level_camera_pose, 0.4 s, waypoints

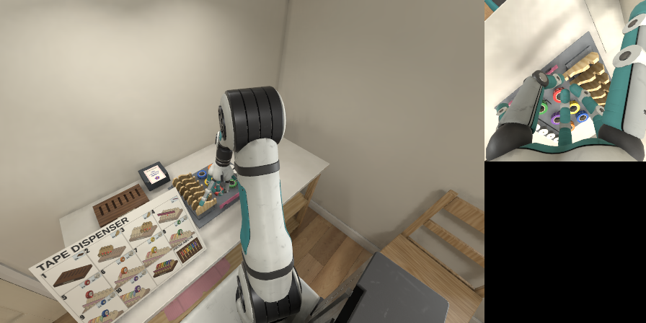R -106 682 549, -19 97 -18, -68 0 74, 16, tips 0 -16 147, 112 -36 130, 9 13 146, -10 13 146, -112 -36 130. Base. Camera 1599, 0 68 74, 100 0 0
R473670387481597482432500574016t500500500i500500500m500500500r500500500l500500500 B500500500

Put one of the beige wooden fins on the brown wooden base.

R464678388481597483432500574016i501500499l499500499
